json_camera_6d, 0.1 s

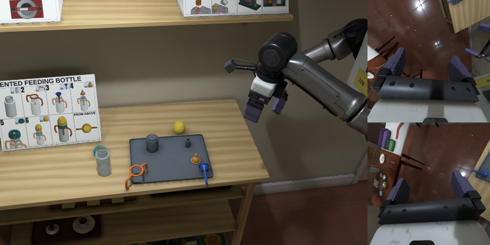R 263 -52 1297, -40 91 -12, -65 -19 74, 94. L 199 -47 1049, -13 69 71, 47 -59 66, 94. Base. Camera 1253, 5 -75 -66
{"right": {"position": [0.263, -0.052, 1.297], "rotation": [-0.647, -0.373, -0.665, -0.649, -0.188, 0.737], "gripper": 0.094}, "left": {"position": [0.199, -0.047, 1.049], "rotation": [-0.873, -0.421, 0.248, 0.471, -0.591, 0.656], "gripper": 0.094}, "base": [0.000, 0.000, 0.000]}

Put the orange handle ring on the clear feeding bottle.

{"right": {"position": [0.262, -0.053, 1.297], "rotation": [-0.647, -0.374, -0.665, -0.649, -0.188, 0.737], "gripper": 0.094}, "left": {"position": [0.199, -0.048, 1.049], "rotation": [-0.873, -0.421, 0.247, 0.471, -0.590, 0.656], "gripper": 0.094}, "base": [0.015, 0.000, -0.014]}
